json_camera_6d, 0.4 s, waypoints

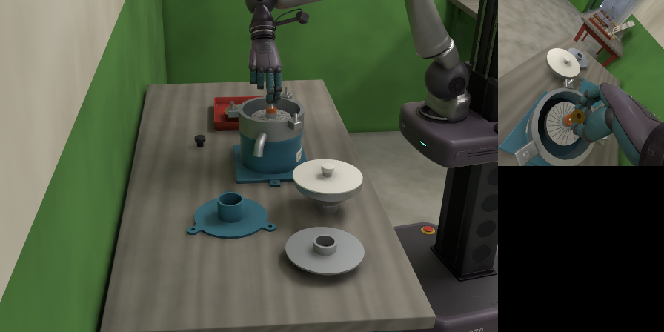R 55 -172 1564, 1 88 48, 9 48 -87, 22, tips 14 26 124, 24 64 125, 6 63 125, -10 43 56, -22 42 51. Base. Camera 784, 0 -88 -48
{"arm": {"position": [0.055, -0.172, 1.564], "rotation": [0.996, -0.049, 0.076, 0.090, 0.477, -0.874], "gripper": 0.022, "thumb": [0.014, 0.026, 0.124], "index": [0.024, 0.064, 0.125], "middle": [0.006, 0.063, 0.125], "ring": [-0.010, 0.043, 0.056], "little": [-0.022, 0.042, 0.051]}, "base": [0.000, 0.000, 0.000]}

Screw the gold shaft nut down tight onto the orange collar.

{"arm": {"position": [0.055, -0.163, 1.569], "rotation": [0.997, -0.045, 0.069, 0.082, 0.475, -0.876], "gripper": 0.007, "thumb": [0.015, 0.043, 0.120], "index": [0.023, 0.057, 0.123], "middle": [0.007, 0.056, 0.122], "ring": [-0.010, 0.043, 0.056], "little": [-0.021, 0.042, 0.051]}, "base": [0.000, 0.000, 0.001]}
